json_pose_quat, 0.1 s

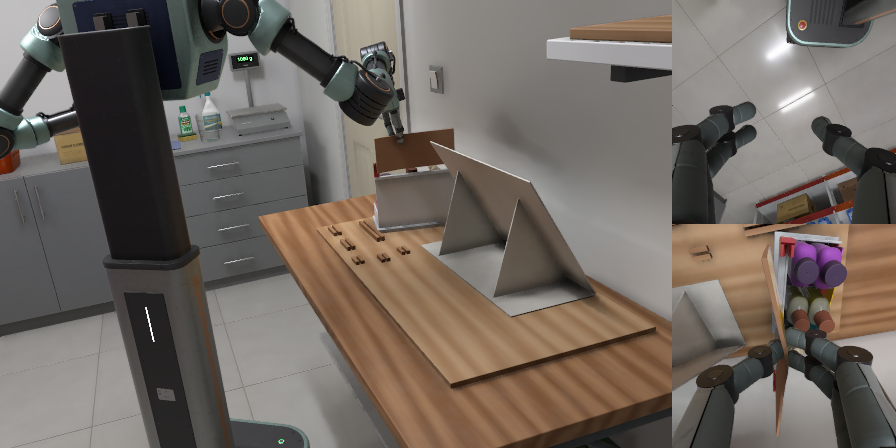R 454 -473 285, 14 -17 -97, 89 46 5, 0, tips 0 -7 145, 12 8 146, -12 8 146. L 233 299 216, 0 0 -100, -100 0 0, 49, tips 0 34 146, 12 -33 147, -12 -33 147. Base. Camera -1241 -839 667, 89 30 -34, 29 -95 -10
{"right": {"position": [0.454, -0.473, 0.285], "rotation": [0.106, 0.520, 0.847, -0.037], "gripper": 0.000, "thumb": [0.000, -0.007, 0.145], "index": [0.012, 0.008, 0.146], "middle": [-0.012, 0.008, 0.146]}, "left": {"position": [0.233, 0.299, 0.216], "rotation": [0.001, -0.707, 0.707, 0.000], "gripper": 0.049, "thumb": [0.000, 0.034, 0.146], "index": [0.012, -0.033, 0.147], "middle": [-0.012, -0.033, 0.147]}, "base": [0.000, 0.000, 0.000]}

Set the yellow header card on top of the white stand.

{"right": {"position": [0.454, -0.472, 0.280], "rotation": [0.107, 0.520, 0.847, -0.037], "thumb": [0.000, 0.001, 0.141], "index": [0.012, 0.002, 0.144], "middle": [-0.012, 0.001, 0.143]}, "left": {"gripper": 0.050}}
